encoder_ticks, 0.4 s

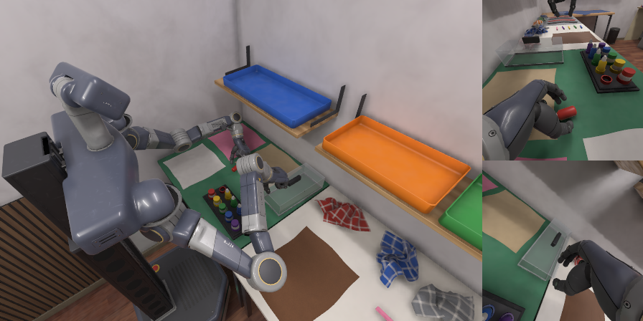R joints 52 69 -76 114 45 -88 52, 490 -180 173, 0 0 -100, 100 0 0, 33, tips 15 23 125, 23 71 125, 6 71 125, -10 40 66, -21 39 60. L joints 17 56 -32 34 72 -103 -60, 516 139 32, -53 -13 -84, -24 97 0, 46, tips 15 -16 124, 24 -77 125, 6 -77 125, -10 -40 66, -21 -39 60. Torso joints 521. Base. Camera 80 -634 915, 37 62 -69, 82 -56 -6
2635,2837,1182,3344,2562,1045,2640,33,15,23,125,23,71,125,6,71,125,-10,40,66,-21,39,60,2241,2689,1680,2434,2863,877,1361,46,15,-16,124,24,-77,125,6,-77,125,-10,-40,66,-21,-39,60,521,0,0,2048

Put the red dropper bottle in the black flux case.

2635,2837,1182,3345,2562,1045,2640,34,15,22,125,23,71,125,6,71,125,-10,40,66,-21,39,60,2235,2689,1680,2408,2859,891,1340,46,15,-16,124,24,-77,125,6,-77,125,-10,-40,66,-21,-39,60,521,0,0,2048
